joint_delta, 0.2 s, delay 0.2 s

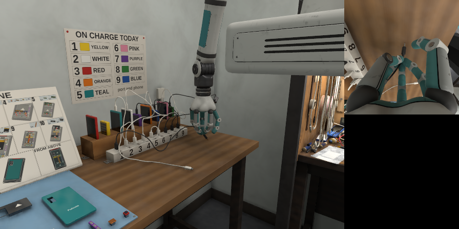R joints 25 53 110 0 17 -152, 480 -192 69, 0 0 -100, -60 80 0, 0, tips 0 -5 144, 46 -15 147, 6 6 143, -6 9 145, -10 -1 147. Torso joints 851. Base. Camera -31 560 354, 65 -72 -23, -74 -67 -1

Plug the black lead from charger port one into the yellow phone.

R462443539490518561499t500514490i502499500m492490491r507489492l514503492 B500500500
